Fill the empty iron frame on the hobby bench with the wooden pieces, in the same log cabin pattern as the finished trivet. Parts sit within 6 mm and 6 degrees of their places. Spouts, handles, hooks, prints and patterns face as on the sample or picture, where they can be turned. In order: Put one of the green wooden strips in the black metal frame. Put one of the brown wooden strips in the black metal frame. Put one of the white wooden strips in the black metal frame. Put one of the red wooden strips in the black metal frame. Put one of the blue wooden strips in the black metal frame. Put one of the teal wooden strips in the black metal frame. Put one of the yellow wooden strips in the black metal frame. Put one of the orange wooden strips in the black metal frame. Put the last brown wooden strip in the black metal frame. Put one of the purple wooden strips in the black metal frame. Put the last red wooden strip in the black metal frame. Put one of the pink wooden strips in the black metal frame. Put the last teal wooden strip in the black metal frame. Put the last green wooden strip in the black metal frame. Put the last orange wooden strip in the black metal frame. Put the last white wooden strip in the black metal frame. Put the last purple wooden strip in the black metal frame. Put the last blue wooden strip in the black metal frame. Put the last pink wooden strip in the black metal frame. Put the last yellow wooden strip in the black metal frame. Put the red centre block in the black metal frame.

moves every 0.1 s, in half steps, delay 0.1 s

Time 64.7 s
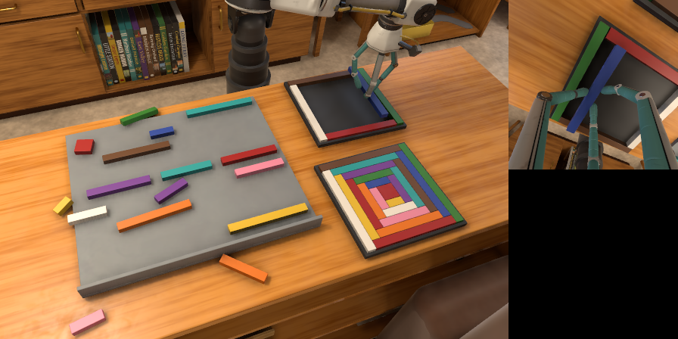C551 R584683465499600504405500470028t500483700i520511700m481512700e503593432

R497520501
R500516500
R503510497
R505504494
R504502495
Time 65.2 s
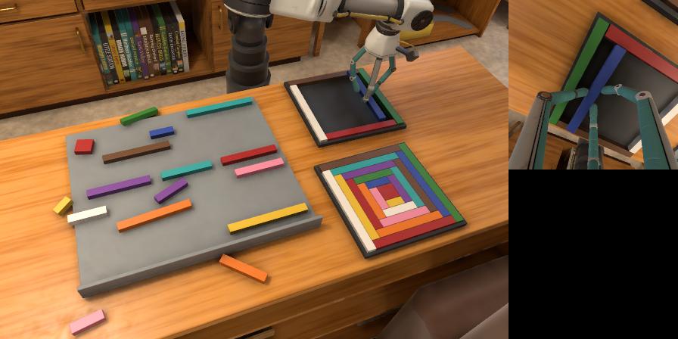C551 R584686464499600504404500471028t500483700i520511700m481512700e503595431

R501502498496500500500
R501502503494500499500
R500504504494500499500
R500512504
R500518504498500499500
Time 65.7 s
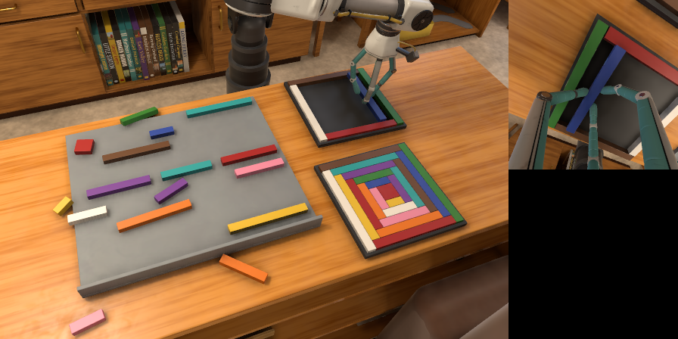C551 R584687464499600502404500471028t500483700i519511700m481512700e503594432

hold
R500508504
hold
hold
hold
